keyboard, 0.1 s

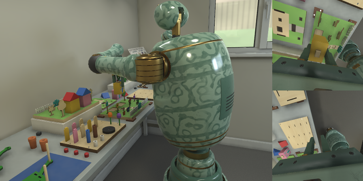R 221 214 1483, 0 100 1, 92 0 -38, 22. L -122 285 1249, 1 100 -1, 94 -1 -35, 43. Base. Camera 420, -1 25 97, 100 5 0

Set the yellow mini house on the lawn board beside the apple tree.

L> d2 f15 w2 e1 x10
